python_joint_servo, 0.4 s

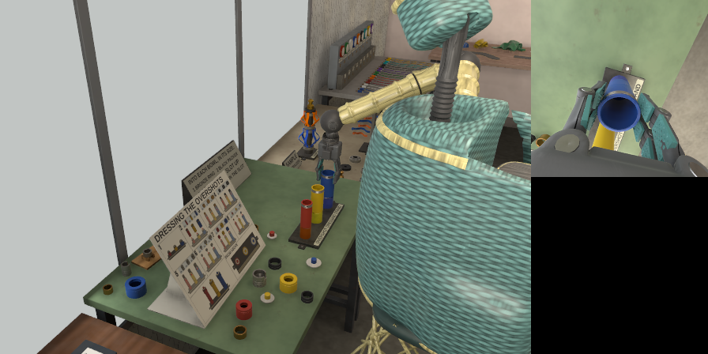R joints 128 75 28 115 -93 -64 114, 580 -502 146, 0 -1 -100, -98 -20 0, 54. Torso joints 827. Base. Camera -238 1031 1064, 52 -71 -47, -81 -59 0
arm.servo_j([2.236, 1.313, 0.489, 2.015, -1.619, -1.117, 1.994])
arm.gripper.move(0.054)
torso.move(0.827)
base.move(0.000, 0.000, 0.000)

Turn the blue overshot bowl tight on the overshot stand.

arm.servo_j([2.225, 1.324, 0.502, 2.017, -1.621, -1.126, 2.677])
arm.gripper.move(0.044)
